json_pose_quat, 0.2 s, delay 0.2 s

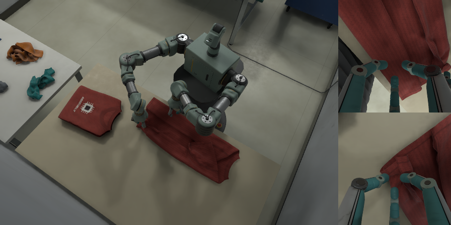R 533 -94 59, 0 0 -100, -66 75 0, 27, tips 0 -22 147, 19 11 146, -19 11 147. L 352 12 97, 17 4 -98, 97 19 18, 34, tips 0 25 146, 21 -13 147, -22 -12 147. Base. Camera 896 459 1506, -33 -29 -90, -69 72 2
{"right": {"position": [0.533, -0.094, 0.059], "rotation": [0.001, 0.350, -0.937, 0.000], "gripper": 0.027, "thumb": [0.000, -0.022, 0.147], "index": [0.019, 0.011, 0.146], "middle": [-0.019, 0.011, 0.147]}, "left": {"position": [0.352, 0.012, 0.097], "rotation": [0.055, 0.632, 0.770, 0.069], "gripper": 0.034, "thumb": [0.000, 0.025, 0.146], "index": [0.021, -0.013, 0.147], "middle": [-0.022, -0.012, 0.147]}, "base": [0.000, 0.000, 0.000]}

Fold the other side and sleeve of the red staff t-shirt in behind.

{"right": {"position": [0.534, -0.095, 0.045], "gripper": 0.028, "thumb": [0.000, -0.022, 0.146], "middle": [-0.019, 0.011, 0.146]}, "left": {"position": [0.353, -0.073, 0.076], "rotation": [0.056, 0.632, 0.770, 0.068], "gripper": 0.035, "thumb": [0.000, 0.026, 0.147], "index": [0.022, -0.013, 0.147], "middle": [-0.023, -0.013, 0.147]}}
